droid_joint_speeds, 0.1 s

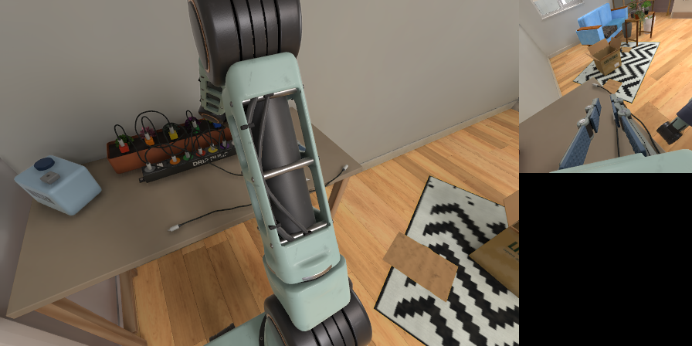R joints -2 29 -6 107 -51 76 -42, 412 -239 900, -32 -76 -57, -91 41 -3, 24. Torso joints 210. Base. Camera -7 100 1348, 63 -30 -71, -43 -90 0

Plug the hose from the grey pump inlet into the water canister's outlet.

[-0.14, 0.45, 0.08, -0.09, 0.04, -0.07, 0.31, 0.77, 0.001, 0.000, 0.000, 0.00]
